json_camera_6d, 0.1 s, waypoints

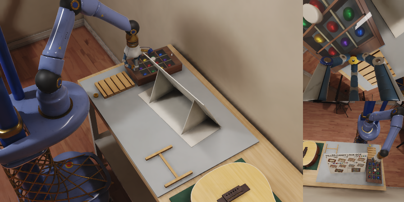R -95 -185 2022, 0 67 74, -61 59 -53, 19, tips 0 -18 146, 15 9 146, -14 11 146. Base. Camera 1441, 0 -68 -73
{"arm": {"position": [-0.095, -0.185, 2.022], "rotation": [0.792, 0.454, -0.409, -0.611, 0.586, -0.533], "gripper": 0.019, "thumb": [0.000, -0.018, 0.146], "index": [0.015, 0.009, 0.146], "middle": [-0.014, 0.011, 0.146]}, "base": [0.000, 0.000, 0.000]}

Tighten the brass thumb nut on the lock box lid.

{"arm": {"position": [-0.096, -0.185, 2.022], "rotation": [0.794, 0.451, -0.407, -0.607, 0.587, -0.535], "gripper": 0.025, "thumb": [0.000, -0.022, 0.146], "index": [0.018, 0.010, 0.146], "middle": [-0.017, 0.013, 0.146]}, "base": [0.000, -0.001, 0.000]}
